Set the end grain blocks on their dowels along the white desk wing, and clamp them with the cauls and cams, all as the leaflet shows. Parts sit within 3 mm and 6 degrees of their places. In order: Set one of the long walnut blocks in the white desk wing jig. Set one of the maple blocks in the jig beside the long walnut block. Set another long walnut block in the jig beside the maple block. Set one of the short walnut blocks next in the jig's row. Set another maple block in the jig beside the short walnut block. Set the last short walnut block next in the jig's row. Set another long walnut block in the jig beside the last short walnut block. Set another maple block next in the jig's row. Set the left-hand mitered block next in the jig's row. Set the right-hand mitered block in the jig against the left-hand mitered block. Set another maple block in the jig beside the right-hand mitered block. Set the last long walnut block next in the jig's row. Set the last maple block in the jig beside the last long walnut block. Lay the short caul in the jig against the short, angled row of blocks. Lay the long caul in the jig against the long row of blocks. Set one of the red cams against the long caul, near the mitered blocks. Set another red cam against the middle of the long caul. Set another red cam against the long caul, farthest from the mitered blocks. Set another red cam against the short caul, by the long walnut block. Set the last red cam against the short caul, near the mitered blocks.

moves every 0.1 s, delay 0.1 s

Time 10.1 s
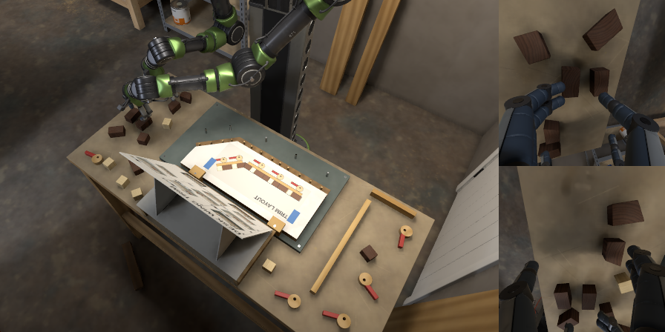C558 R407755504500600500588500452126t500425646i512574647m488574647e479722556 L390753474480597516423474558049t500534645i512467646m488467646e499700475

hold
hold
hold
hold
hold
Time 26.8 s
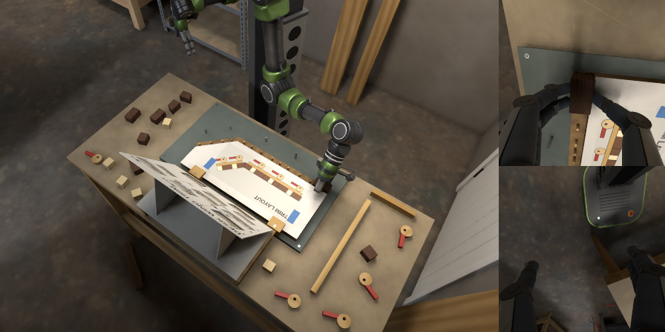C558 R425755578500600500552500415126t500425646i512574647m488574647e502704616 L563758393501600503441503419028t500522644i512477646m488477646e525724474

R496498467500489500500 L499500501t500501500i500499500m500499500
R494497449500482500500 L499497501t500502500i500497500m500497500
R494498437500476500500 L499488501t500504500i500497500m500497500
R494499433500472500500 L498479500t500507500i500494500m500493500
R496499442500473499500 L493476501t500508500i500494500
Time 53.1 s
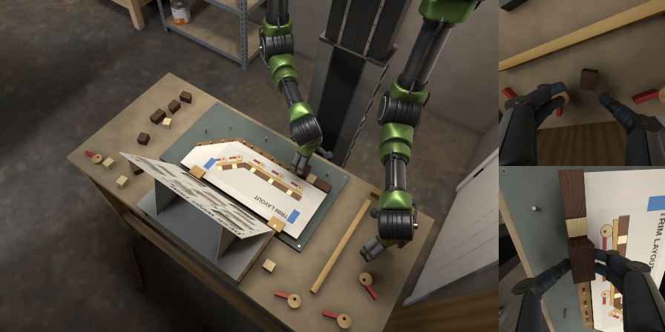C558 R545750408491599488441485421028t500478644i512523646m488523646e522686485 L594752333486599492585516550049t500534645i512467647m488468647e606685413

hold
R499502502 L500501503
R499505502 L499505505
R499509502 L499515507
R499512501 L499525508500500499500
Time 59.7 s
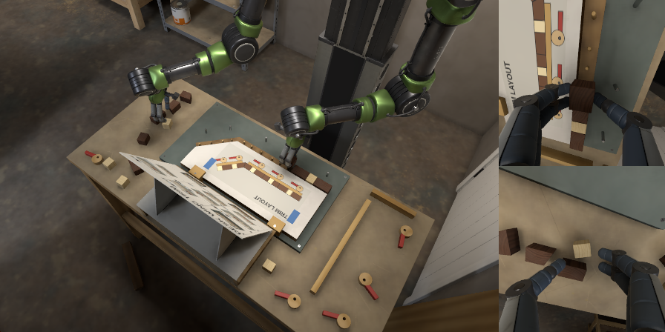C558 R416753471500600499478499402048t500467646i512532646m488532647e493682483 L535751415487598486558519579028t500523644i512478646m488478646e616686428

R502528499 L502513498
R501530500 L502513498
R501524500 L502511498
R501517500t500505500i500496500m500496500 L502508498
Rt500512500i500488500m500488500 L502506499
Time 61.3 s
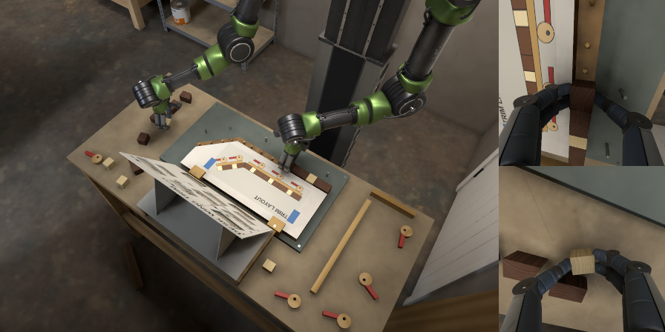C558 R416766471500600500480500402028t500479644i512523646m488523646e489680481 L535759414488598485560519578028t500523644i512478645m488478645e614686428

R502474500 Lt500501500i500499500m500499500
R504462499500498501500 L502497500t500502500i500497500m500497500
R515457494500492501500 L502488500500500501500t500503500i500496500m500496500
R529460488500483500500 L501478499499500502500t500506500i500492500m500492500
R550471479500470500500 L498475495499502503500t500507500
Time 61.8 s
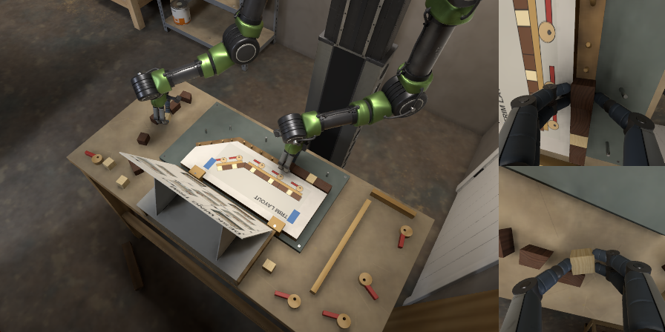C558 R418755470499600500484500401028t500479644i512523646m488523646e493682482 L535758414488598485560520578036t500528645i512475646m488475646e614686428

R568482471500458500500 L493477486497508504500t500505500m500494500
R581492465500449500500 L483483465493521507500
R588496462500445500500 L475488443488535508500i500498501m500498501
R590499461500443500500 L479493424485550503500
R591499460500442499500 L490496416484561495500
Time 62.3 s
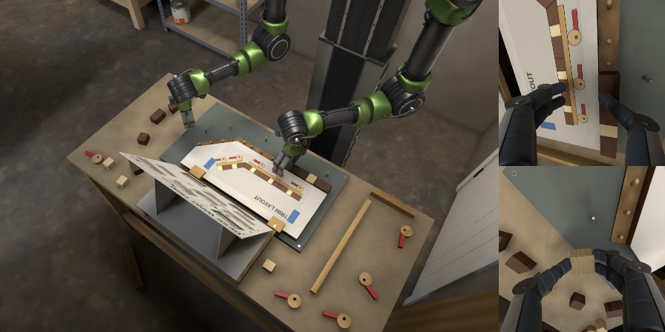C558 R444749458499600500539500408028t500479644i512523646m488523646e518686491 L529751403476595482574530561048t500533645i512468646m488468646e613686428

R590500460500442499500 L510499418488566484500
R590500461499442499500 L527502425492566475500
R591500461499442499500 L533503429495563472500
R592500461499442499500 L529502430497562474500
R592500461499442499500 L518501426497562480500
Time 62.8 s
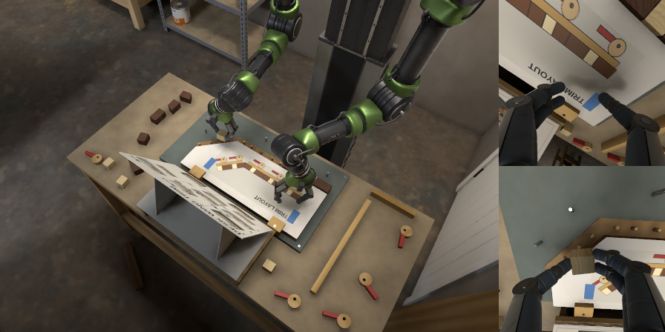C558 R478749442499600500592501460027t500479644i512523646m488523646e531684511 L533751373483598489597515481049t500533645i512467647m488467647e602686423

R591500461499442499500t500525489i500476491m500475490 L506500422497564485500
R589500461499442498500 L495500419497566489500
R586501463499442498500 L487501419497566491500
R578501467500442498500 L477501423498567493500
R567501472500444499500 L468501429498567494500
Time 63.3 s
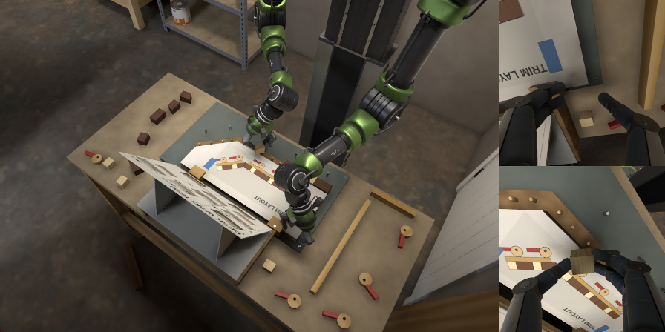C558 R511749427499600500594501535027t500479644i512523646m488523646e519683518 L533752344495600497551500414049t500533645i512467647m488467647e595685415

R550500480500452499500 L459501444499567496500
R535500486499462499500 L454501460499565497500
R520500492499475498500 L458500477499558498500
R511500496 L466499489499549499500
L478499496499535500500
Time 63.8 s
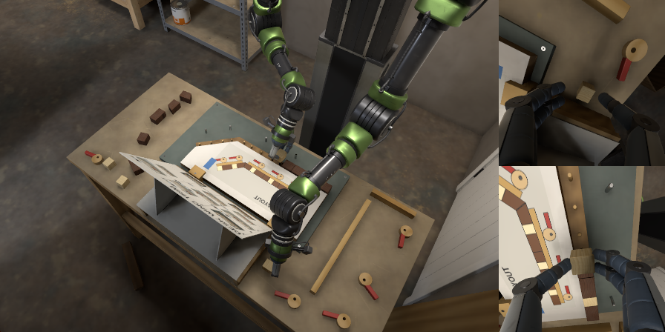C558 R527749420500600500562500578027t500479644i512523646m488523646e514683516 L518753326501600501470501405049t500533645i512467647m488467647e585680403

L487499499500522501500
L494499500500512501500
hold
hold
hold
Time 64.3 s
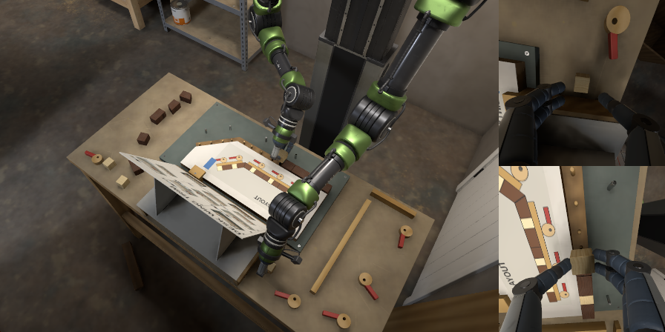C558 R527749420501600500560500580027t500479644i512523646m488523646e514683516 L514753325501600500446501416049t500533645i512467647m488467647e583678400

hold
hold
hold
hold
R500500502 L500499501
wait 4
R499503501502498500500
R498507501504497500500t500525490i500476490
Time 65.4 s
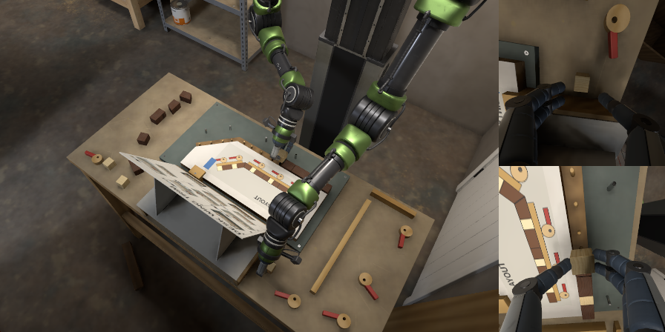C558 R527749420501600500560500580027t500479644i512523646m488523646e514683516 L514753325501600500446500416049t500533645i512467647m488467647e583678400

R498511501504497500500
R499513501503498500500
R501514500
R501513499
R501510498
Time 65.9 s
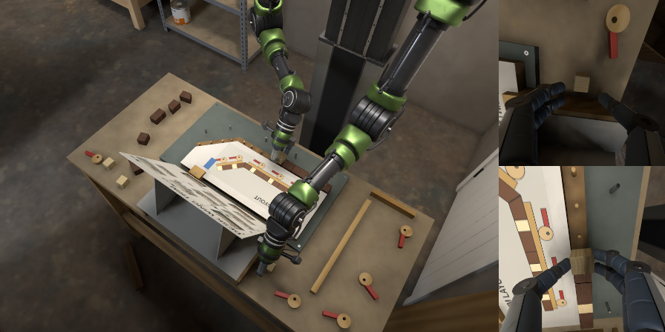C558 R527753420501600504558496582028t500478644i512523646m488523646e515683515 L514753325501600500446500416049t500533645i512467647m488467647e583678400

R501508499
R501506499
R501506500
R501505500
R501506501
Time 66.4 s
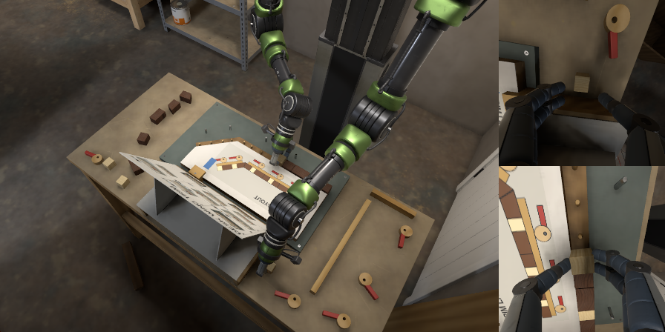C558 R527757419501600504557496582028t500478644i512523646m488523646e515684513 L514753325501600500446500416049t500533645i512467647m488467647e583678400

R500505501
R500505501
hold
hold
hold
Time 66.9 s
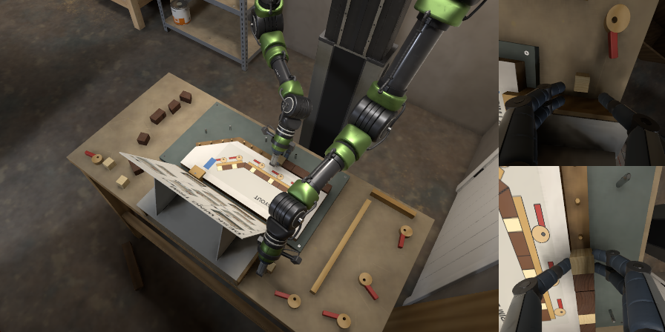C558 R527758419501600504558496582027t500478644i512523646m488523646e515684513 L514753325501600500446500416049t500533645i512467647m488467647e583678400

Rt500519493i500482494m500482493
Rt500506498i500494498m500494498
Rt500499500i500501500m500501500
R500499501t500498500i500502500m500502500
R500490501t500496501i500502500m500502500
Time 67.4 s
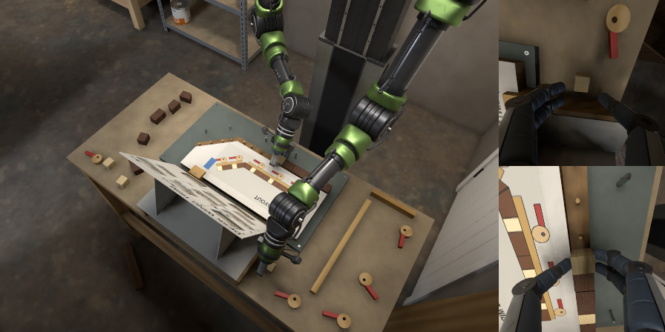C558 R527759419501600504558497582030t500478644i512525646m488525646e515684513 L514753325501600500446500416049t500533645i512467647m488467647e583678400

R499482502t500495501i500503500m500503500
R492480503500502500500t500491501i500506500m500506500
R481484506500505501500
R460491511500510501500
R439495516500515501500
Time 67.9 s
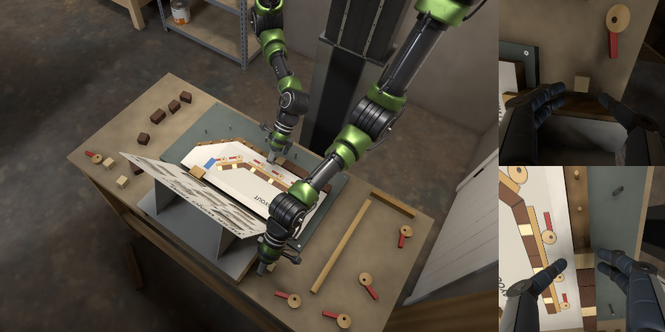C558 R524753420501600504560496580045t500468645i512531646m488531646e515683515 L514753325501600500446500416049t500533645i512467647m488467647e583679400

R422498520500519501500
R413499522499521501500
R408500524499523502500
R406499524499523502500
R405499525500524503500
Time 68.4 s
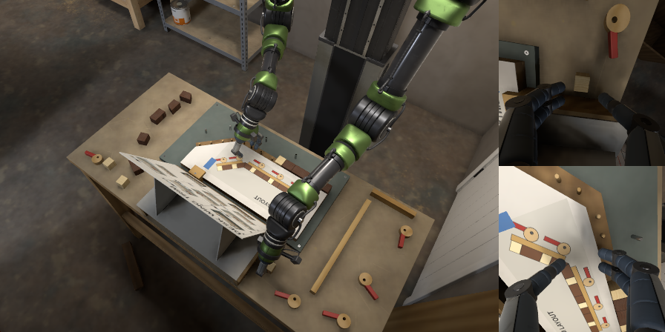C558 R494753427502600503578497563047t500467645i512532646m488532646e526682520 L514753325501600500446500416049t500533645i512467647m488467647e583678400

R404499525500523503500
R404500525500524503500
R403500525500523502500
R403500525500524502500
R403499525500523502500
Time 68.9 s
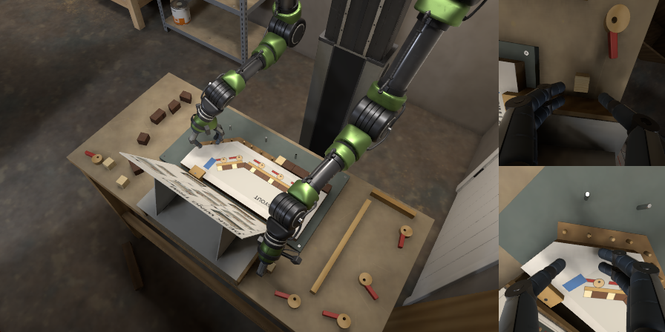C558 R457753436502600502593498536047t500467645i512532646m488532646e532685506 L514753325500600500446500416049t500533645i512467647m488467647e583678400

R404499525500524502500
R404499525500523502500
R405499525500524502500
R407498524500524502500
R415498522500524502500
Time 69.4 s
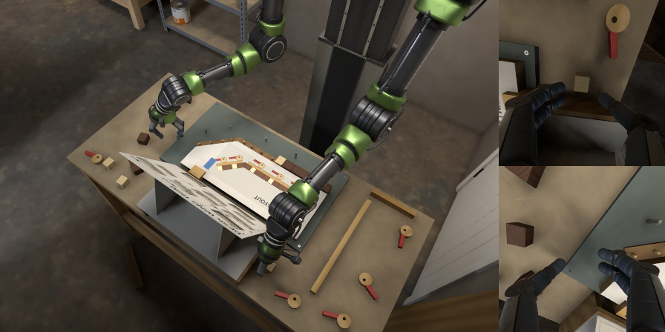C558 R421753445501600501600499506047t500467645i512532646m488532646e515686489 L514753325501600500446500416049t500533645i512467647m488467647e583679400

R426498519500523502500
R444498514500520501500
R461498510500516501500
R477498506500511501500
R487498504500507501500
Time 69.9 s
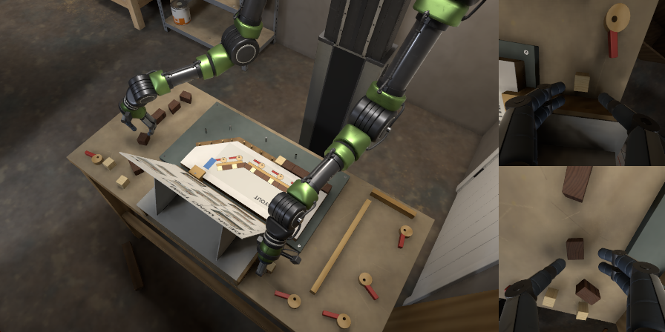C558 R396753452501600501598499479047t500467645i512532646m488532646e493681481 L513753325501600500446500416049t500533645i512467647m488467647e583679400

hold
R498498501500502501500
hold
hold
hold
R501499500
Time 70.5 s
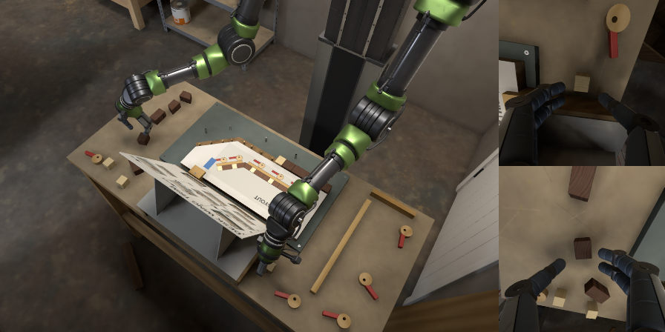C558 R394753452500600501597500474047t500467645i512532646m488532646e490680480 L514753325501600500446500416049t500533645i512467647m488467647e583679400

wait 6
R502500500 Lt500498500i500502499m500502499
R503504500 Lt500491499i500508499m500508499
R503513500 Lt500497500i500503500m500503500
R503521501499501500500 Lt500490498i500509499m500509499
R502527501 Lt500503501i500498501m500498501
R502529501 Lt500503501i500498500m500498500
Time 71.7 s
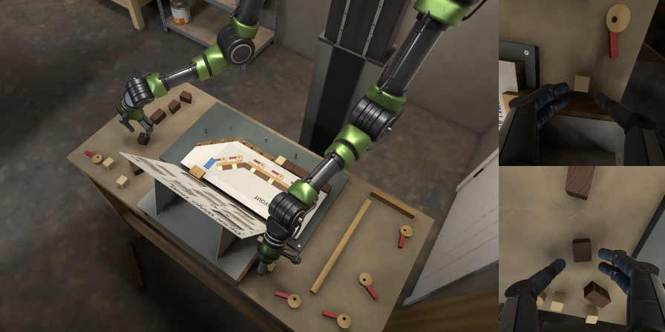C558 R394757452500600500597500474047t500467645i512532646m488532646e489680479 L514753325501600500446500416035t500526644i512474646m488474646e583679400

R502524501
R502517500t500504500i500496500m500496500 Lm500498500
R501509500t500512500i500489500m500488500
Ri500489500
Rt500503500i500498500m500497500
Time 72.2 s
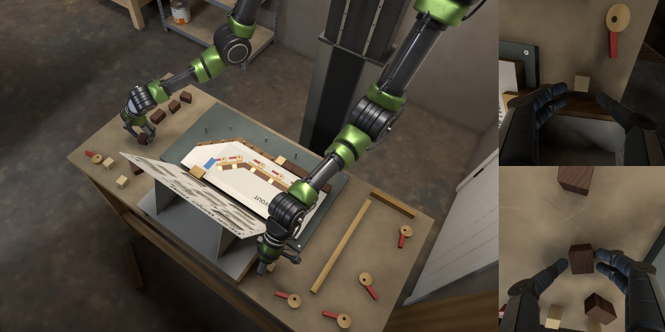C558 R394765452500600500596500473035t500474645i512526646m488526647e487679479 L514753325501600500446500416042t500530646i512471646m488471646e583679400

Rt500512496i500491498m500491497
Rt500523490i500483494m500482493
Rt500528487i500478492m500478492
Ri500478492m500478492
Rt500527488i500476491m500476491
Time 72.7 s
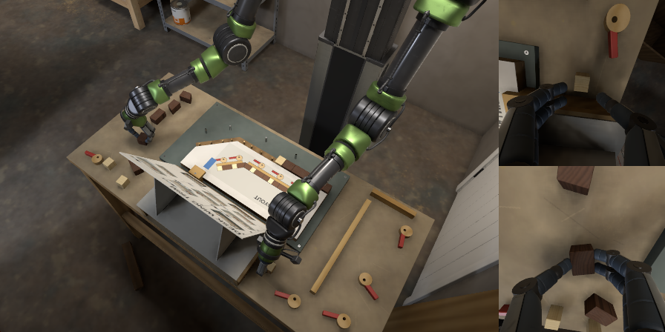C558 R394766452500600500596500473028t500479644i512523646m488523646e486679478 L514753325501600500446500416043t500530646i512471646m488471647e583679400

R502495501t500526488
R502488501
R502474501
R504462500500499500500
R515457497500496500500
